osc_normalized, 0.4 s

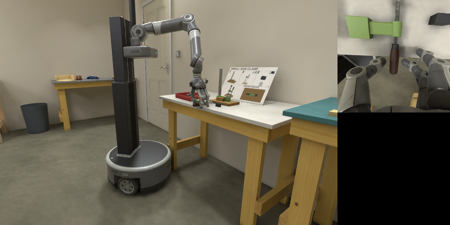R 546 -167 788, 4 4 -100, 73 -68 1, 41, tips 0 -33 176, 30 67 183, 0 31 178, -30 68 183. Base. Camera 646 -1454 1043, -23 94 -25, 97 23 -1

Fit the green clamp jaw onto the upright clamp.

[-0.048, -0.043, 0.012, 0.446, -0.408, 0.007, 0.46, 0.000, 0.000, 0.000, 0.000, 0.063, -0.043, 0.000, 0.000, 0.000, 0.000, 0.060, -0.045, 0.000, 0.000, 0.000]
